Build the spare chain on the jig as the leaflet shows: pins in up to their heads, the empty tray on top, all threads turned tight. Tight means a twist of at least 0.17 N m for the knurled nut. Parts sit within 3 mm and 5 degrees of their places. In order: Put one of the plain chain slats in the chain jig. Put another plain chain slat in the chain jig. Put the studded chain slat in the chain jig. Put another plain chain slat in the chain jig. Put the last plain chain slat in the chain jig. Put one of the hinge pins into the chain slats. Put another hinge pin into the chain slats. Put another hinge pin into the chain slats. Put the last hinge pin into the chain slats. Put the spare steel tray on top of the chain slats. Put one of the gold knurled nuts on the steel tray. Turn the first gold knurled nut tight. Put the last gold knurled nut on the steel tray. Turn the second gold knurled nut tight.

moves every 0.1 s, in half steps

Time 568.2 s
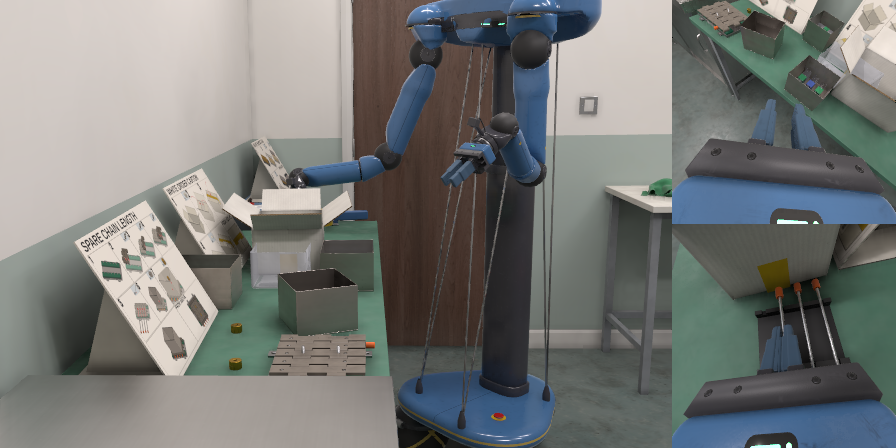C511 R462615821497564423400500504003e542560865 L569561703430557457447499585025e645565789

R503468558500498500500
R513472553501494501500
R525480540503488500500
R549492515504478498500
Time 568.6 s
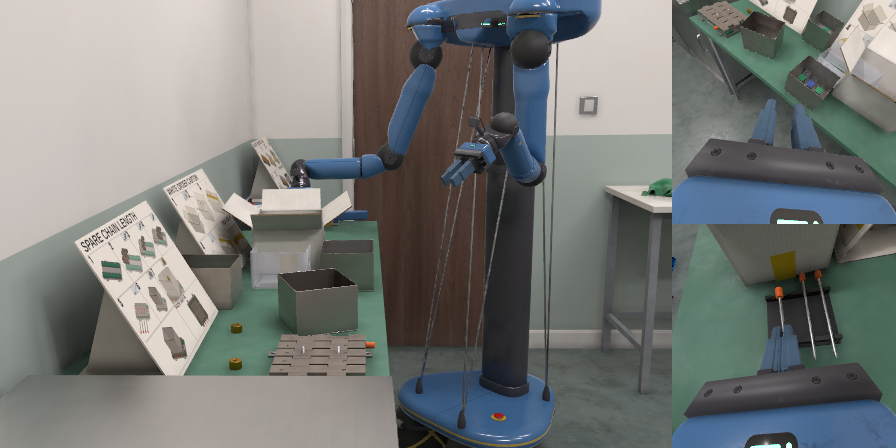C511 R466610831500565424400499500003e545560868 L569561703430557457447499585025e645565789

R572502491506466500500
R596512464504454498500
R610518450501446499500
R610520447497446497500
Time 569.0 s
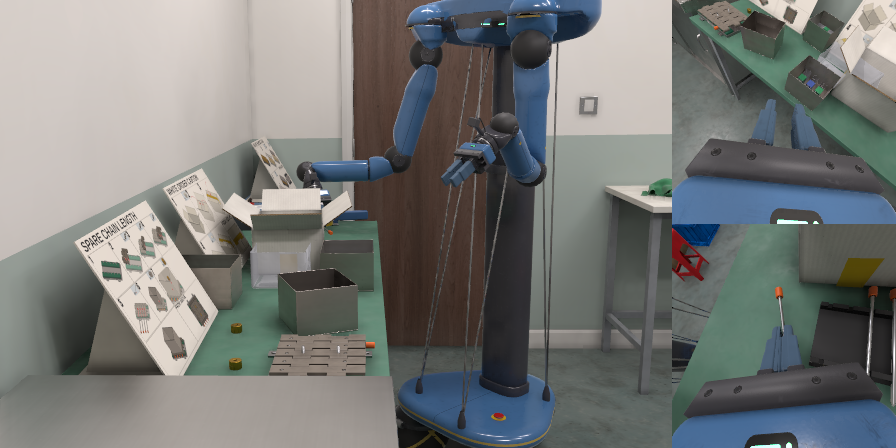C511 R486612825524567430406500467003e551562866 L570561703430557457447499585025e645565789

R600522451493450496500
R581526463493462496500
R556528476493474496500
R531524485496486499500
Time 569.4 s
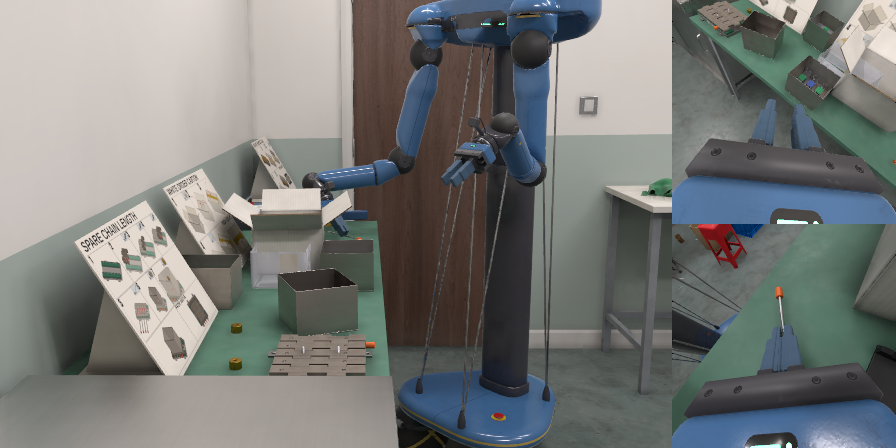C511 R504618816546563438419500441003e554563863 L570561703430557457447499585025e645565789

R511516494499494499500
R503508500
hold
hold
R500502500
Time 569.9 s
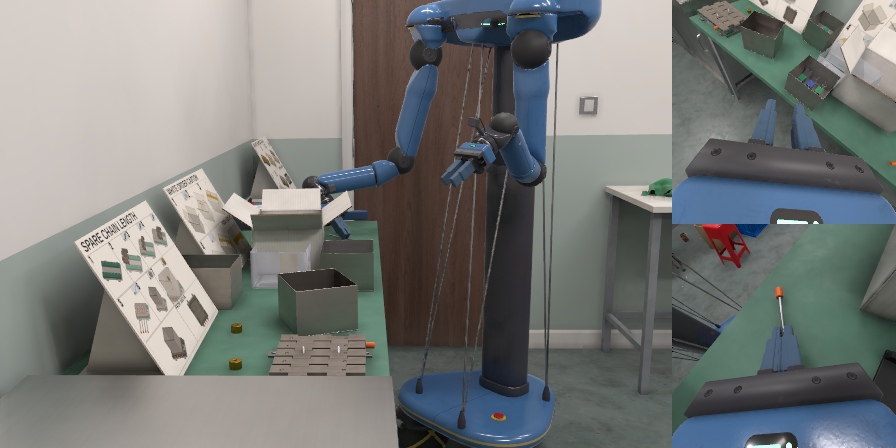C511 R505620815548562438421500439003e553563863 L569561703430557457447499585025e645565789

R499504499
R499506499
R499508499
R499508499
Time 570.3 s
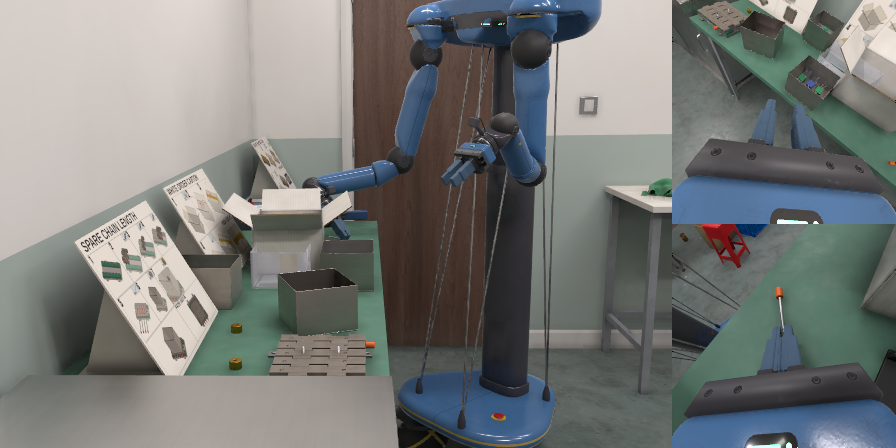C511 R505621815548562438421500439003e553563862 L570561703430557457447499585025e645565789

R500506500
R500502500499502501500
hold
R500500500500500500500
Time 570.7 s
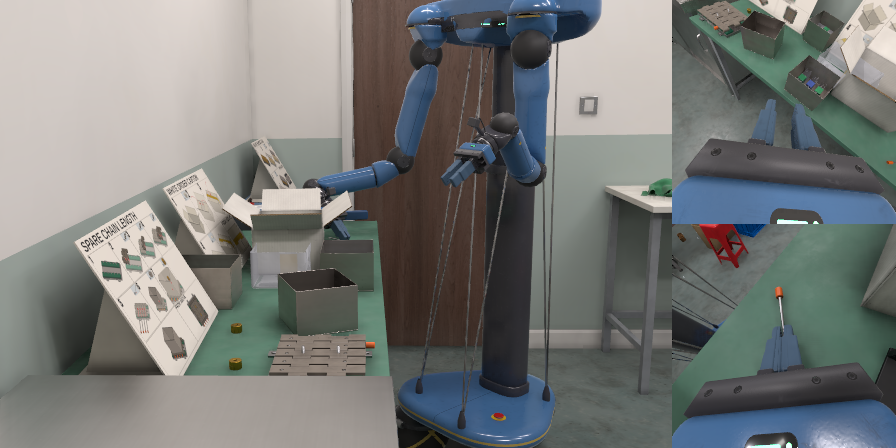C511 R505622815547562438421499439003e553563863 L569561703430557457447499585025e645565789

hold
R500498500500500500516 L499500501
L493506510500504497500
L487512526501510493500
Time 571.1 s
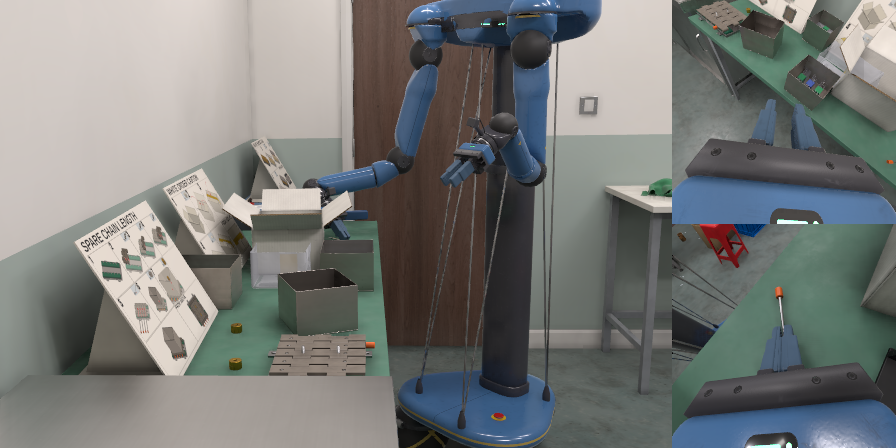C511 R505622815547562438421500439003e553563863 L569561704430558458448500586025e645565789

R500492500 L475524548502518489500
R501480501 L461534568501526484500
R501460501 L452544586502534480500
R500442500 L445548597504540481500
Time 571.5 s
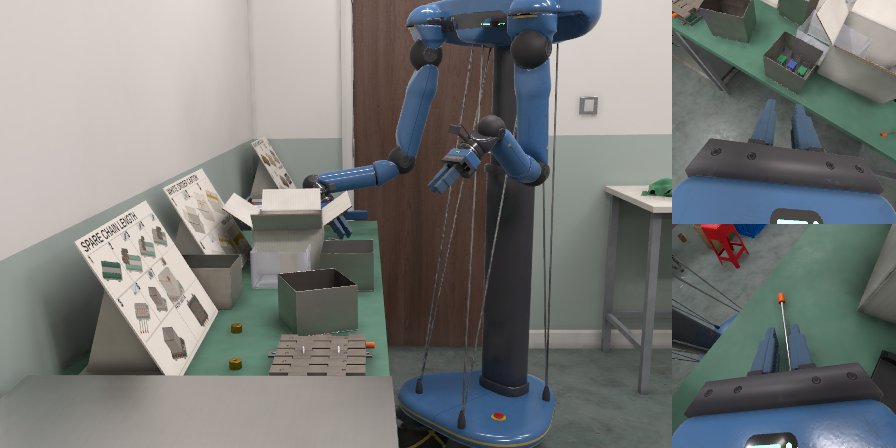C511 R505619815547562438421500439019e554563863 L562567715431565469462504593025e648565789

R499426499502506504500 L444550601504542484500
R497418497502512507500 L443550602505544486500
R493422499504520507500 L444548604505546489500
R486430500509526505500 L445546602505546491500
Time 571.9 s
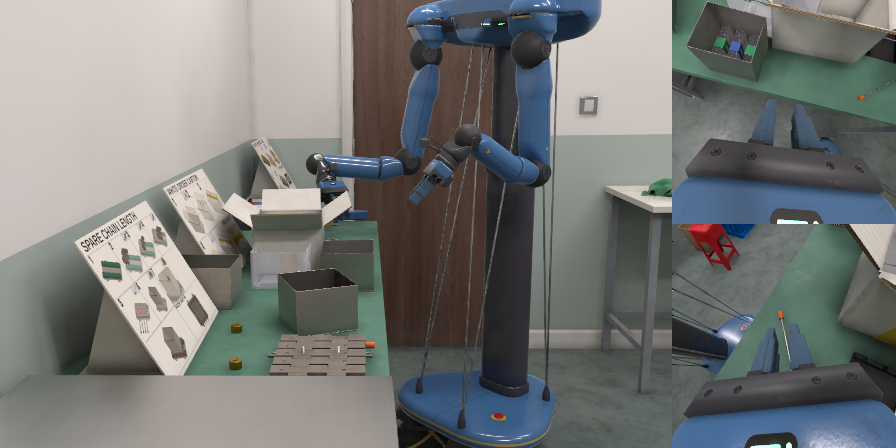C511 R504603815540565436417497445019e560564864 L550579738433574493494504600025e648565786

R482438499516534501500 L443548602507546496500
R476446499518540498500 L443546602507546498500
R472452501516548501500 L443546602507546501500
R469452501511556505500 L443546602509546505500
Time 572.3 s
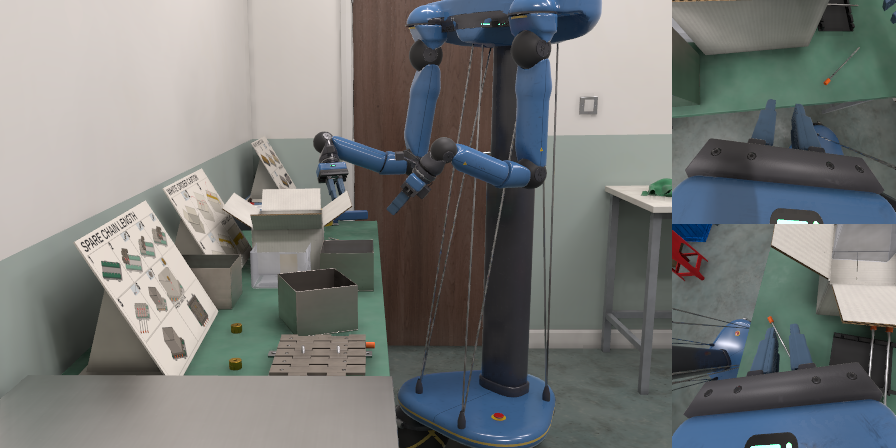C511 R499589815521574436405501470019e565565864 L537589761438577519529500596025e643565781

R467450500506560505500 L445544602509546508500
R467450500500562508500 L447542601509544511500
R469450501495562509500 L444542601512544514500
R468448502489560509500 L445542597512542517500
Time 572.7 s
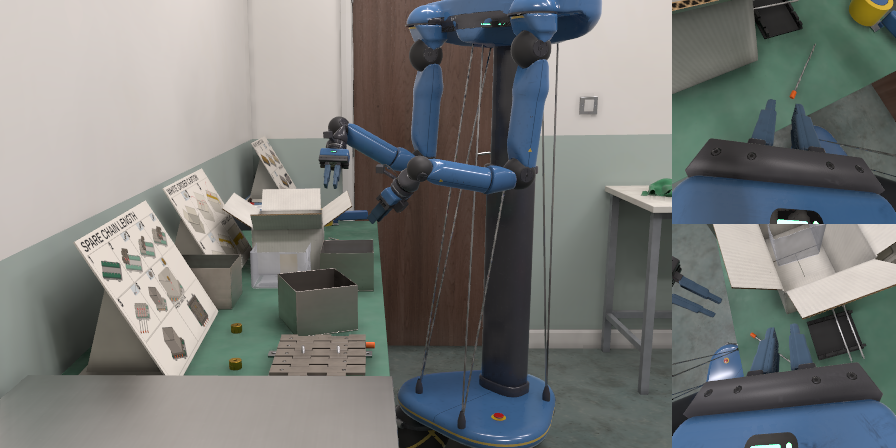C511 R491577815483576437403496522019e573565865 L524601787446570547563497577025e633565779

R468446502483558509500 L453540582510534515500
R469446501479556511500 L462536564507526512500
R473450502478550509500 L477528539505516510500
R479456502478540509500 L488518519503508506500
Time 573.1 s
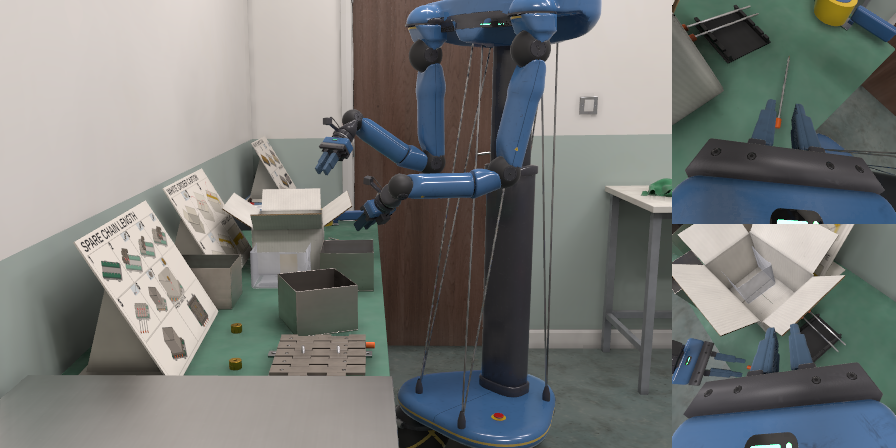C511 R484565816451565441421496561019e581565867 L516609802451562562578500562025e623564778

R486468500482528508500 L496508507
R492482500487516505500
R494492500494508503500
hold
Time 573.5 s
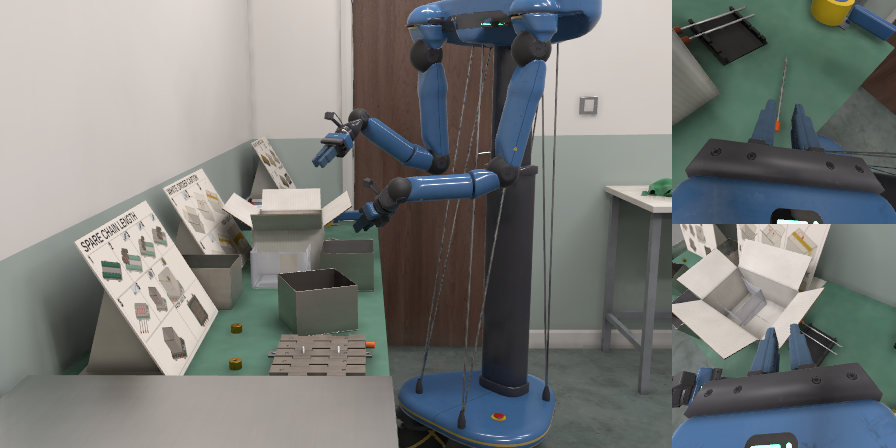C511 R482561816440557443431500572019e585565869 L515610803452561563579500561025e622563778

hold
hold
hold
hold
L500506500
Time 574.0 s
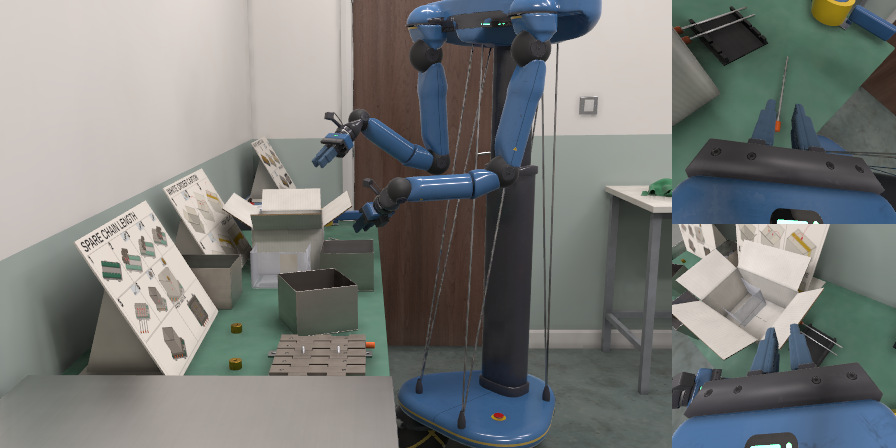C511 R482561816440557444431500573019e585565869 L515610802451561563579500561025e622563778

L499514499501500501500
L499526499501502501500
L500534497
L500536497
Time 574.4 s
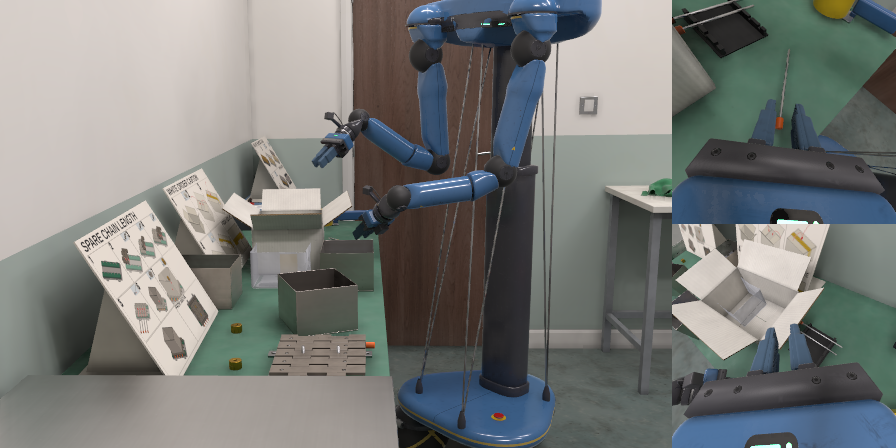C511 R482561816440557444431500572019e585565869 L515617802452560563579500561025e620563777

L499534499
L500522500500502500500
L501512501
hold
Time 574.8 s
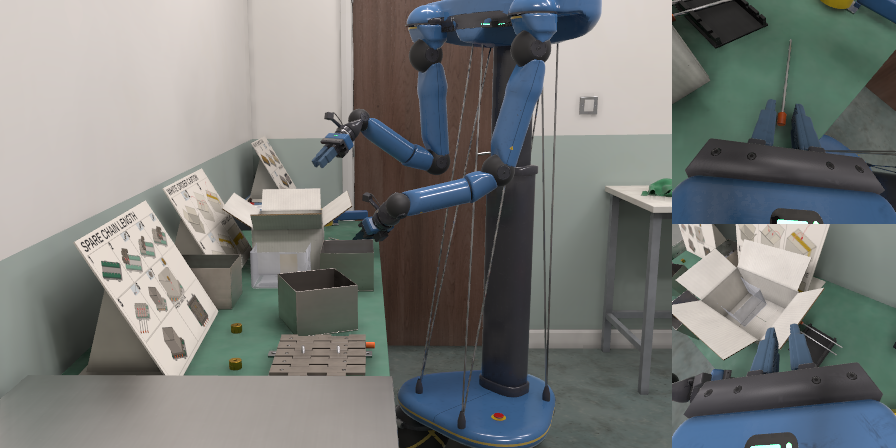C511 R482561816440557444431500572019e585565869 L515622802452560564580500560025e618562777

L500500500
L500498500499500501475
hold
hold
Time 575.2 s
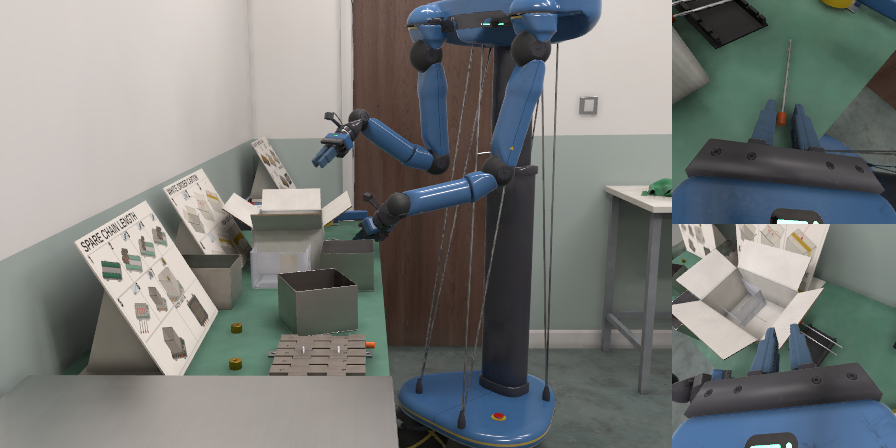C511 R482561816440557444431500572019e585565869 L515621802452560564580501560025e618563777

L500500500
hold
hold
hold
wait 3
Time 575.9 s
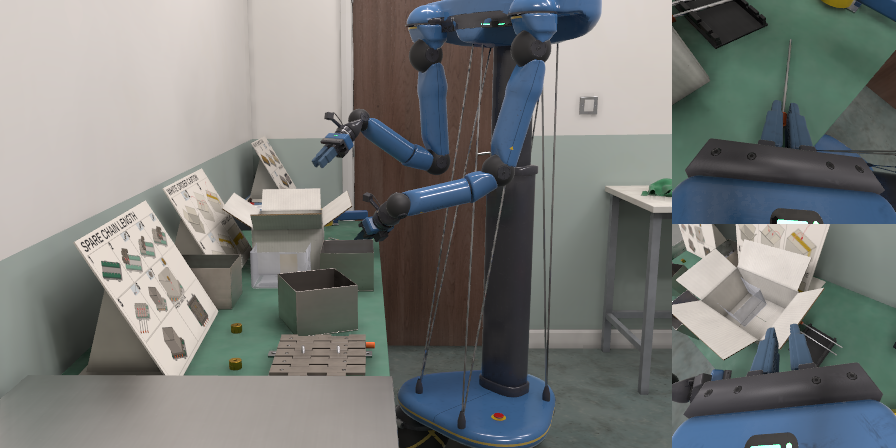C511 R482561816440557444431500572019e585565869 L515622802452560564580501560011e618563777

L500492500
L500482500
L501466499
L500448500
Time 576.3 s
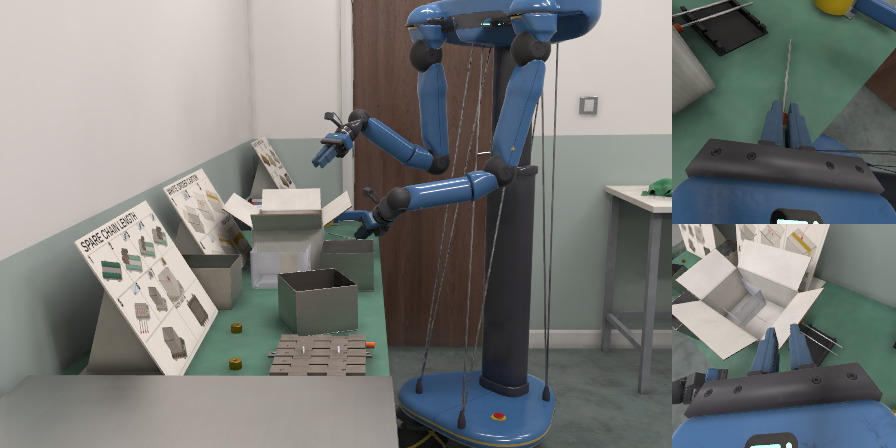C511 R482561816440557444431500572019e585565869 L515617802452560563580501560011e620563777

L500428500
L501412501
L500398500
L500388500
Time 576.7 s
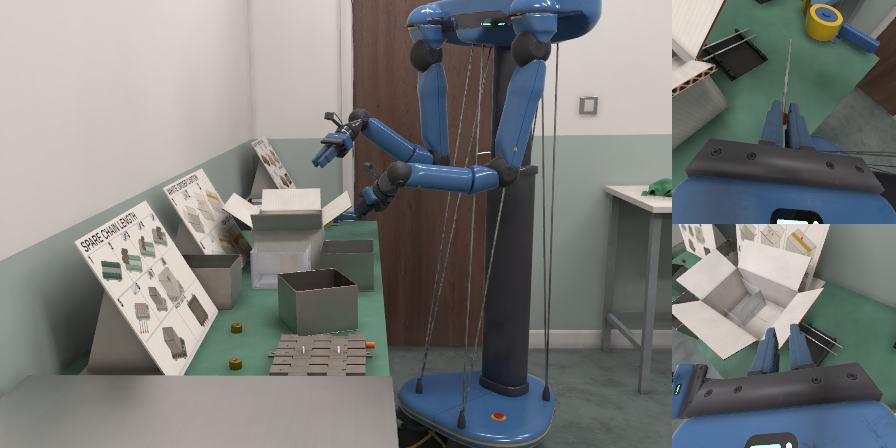C511 R482561816440557444431500572019e585565869 L515595802452561563580501560011e622563777

L500384500
L499382501
L499392501
L499408501
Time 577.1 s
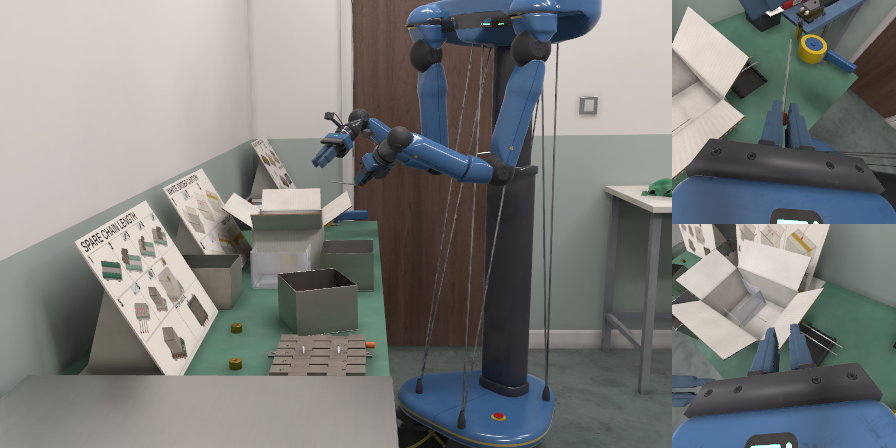C511 R482561816440557444431500572019e585565869 L515570802452561563580501560011e618562777

L499434501
L500460500
L500482500
L500494500
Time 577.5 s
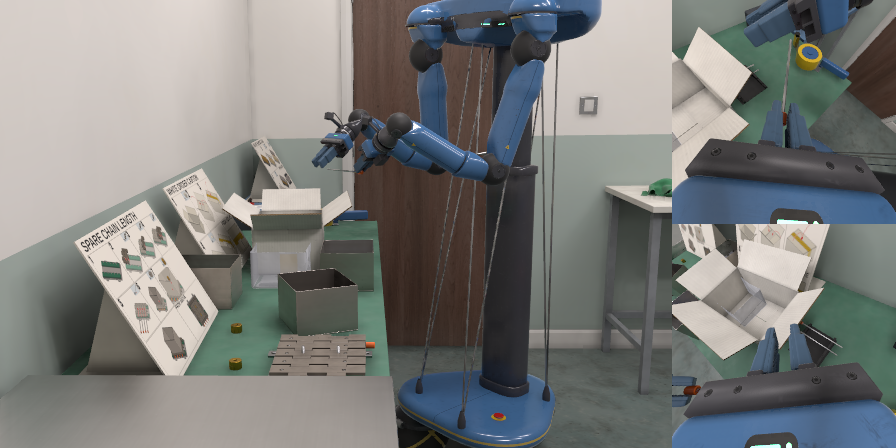C511 R482561816440557444431500572019e585565869 L515563802452560564580501560011e614561776

hold
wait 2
B502502499
B506505498
B510509497
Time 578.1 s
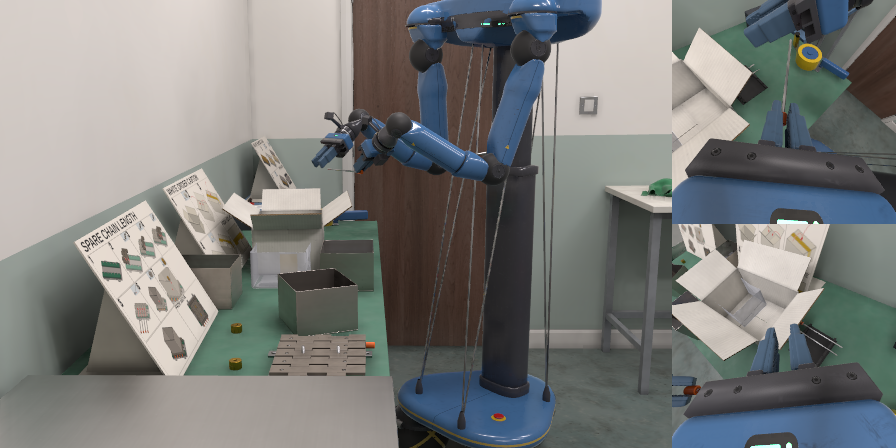C511 R482561815440557444431500573019e585565867 L515563801452560564580501560011e614561775

B513513496
R500500494 B517516495
B521519493
B524522492
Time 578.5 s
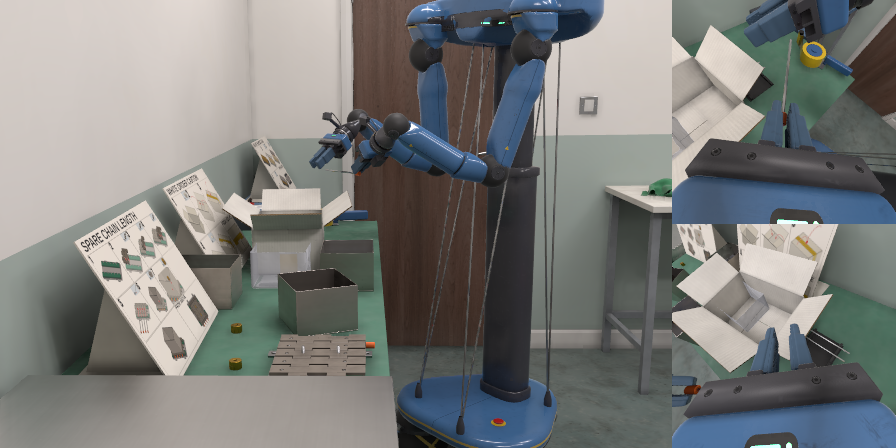C511 R480560807439557445433500574019e583565858 L512563792453560564581501558011e611561765

B527525491
B529528490
B532530490
B535532489
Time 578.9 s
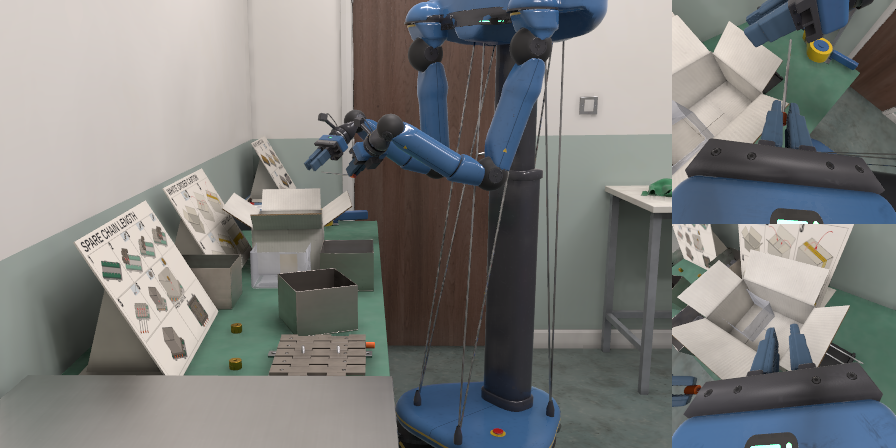C511 R476561794437557446435500576019e581565841 L508563778455560566583501556011e606561747

B537533488
B537535488
B538536488
B540536487
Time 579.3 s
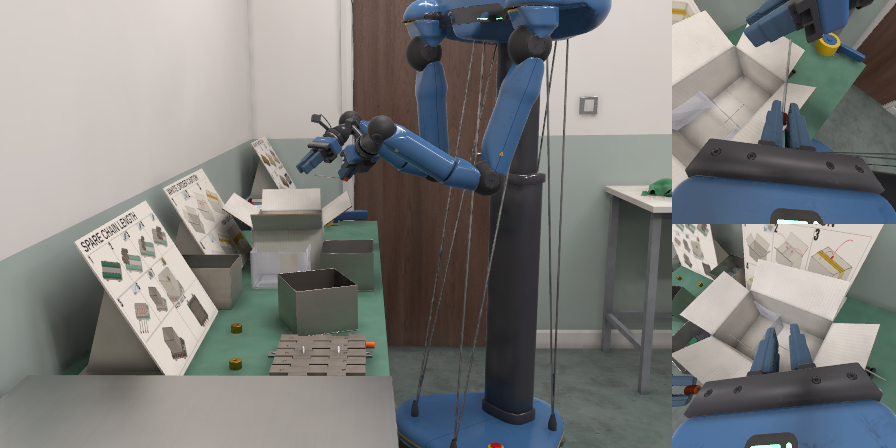C511 R470561777436557449438500578019e578565820 L502563760458560568585501553011e599561726

B540536487
B540537487
B539537487
B539536487
